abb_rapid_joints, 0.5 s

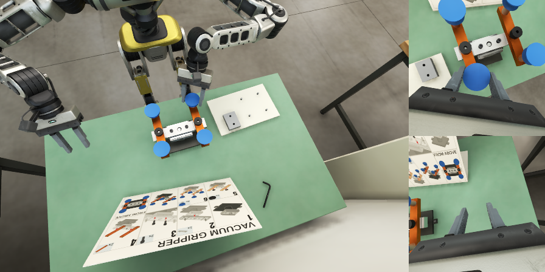R joints 62 72 -56 118 -117 74 42, 491 -318 187, 58 2 -82, 4 -100 0, 43. L joints 74 43 -76 127 -119 81 51, 418 78 151, 41 -26 -88, -52 -85 1, 54. Torso joints 414. Base. Camera 758 -6 762, -30 13 -94, 30 95 4
T_ROB_R: MoveAbsJ [62.0,72.2,-55.8,117.9,-117.1,73.6,42.1], vmax, fine, tool0;
T_ROB_R: g_MoveTo 43.5;
T_ROB_L: MoveAbsJ [74.3,42.8,-76.0,126.9,-119.2,80.7,50.8], vmax, fine, tool0;
T_ROB_L: g_MoveTo 54.0;
Set_torso [413.8];
Set_base [0.0,0.0,0.0];

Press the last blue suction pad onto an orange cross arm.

T_ROB_R: MoveAbsJ [62.0,71.9,-55.8,117.7,-117.1,73.7,41.9], vmax, fine, tool0;
T_ROB_L: MoveAbsJ [72.7,43.1,-77.0,126.7,-121.2,79.4,50.6], vmax, fine, tool0;
T_ROB_L: g_MoveTo 44.1;
Set_base [0.2,-0.1,0.0];
